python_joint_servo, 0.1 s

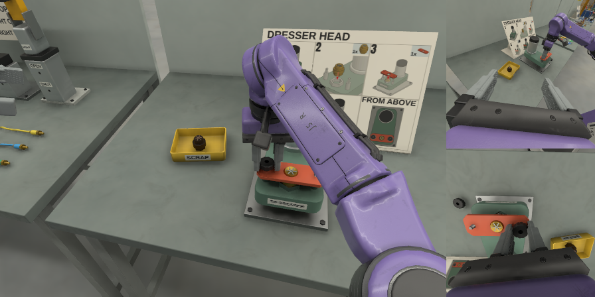R joints -54 112 -107 98 57 132 156, 478 -366 982, 0 0 -100, -10 100 0, 30. L joints 144 67 77 125 112 46 -11, 427 70 1171, 48 -79 -38, -87 -50 -5, 94. Torso joints 611. Base. Camera 68 -367 1391, 73 16 -67, 15 -99 -7
right.servo_j([-0.949, 1.962, -1.861, 1.707, 0.999, 2.303, 2.731])
right.gripper.move(0.030)
left.servo_j([2.508, 1.165, 1.336, 2.186, 1.958, 0.804, -0.185])
left.gripper.move(0.094)
torso.move(0.611)
base.move(0.000, 0.000, 0.000)

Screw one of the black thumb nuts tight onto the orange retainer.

right.servo_j([-0.951, 1.962, -1.858, 1.707, 0.998, 2.303, 2.754])
right.gripper.move(0.026)
